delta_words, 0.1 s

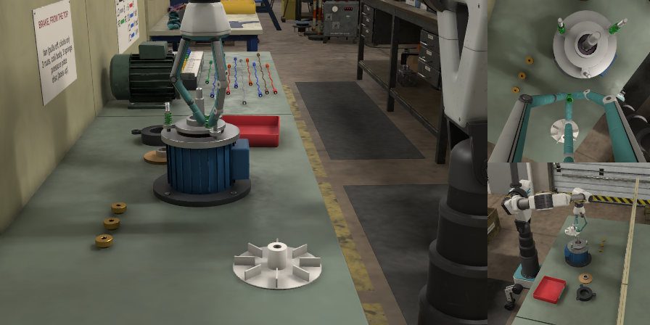R -66 287 1080, 0 100 0, 100 0 2, 10, tips 0 -10 199, 10 6 199, -10 6 200. Base. Camera 466, 0 32 95, 100 1 0

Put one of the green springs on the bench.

R left 6 down 55 near 47 tipaway 0 close 10t500507498i490494496m510494496 B500500500
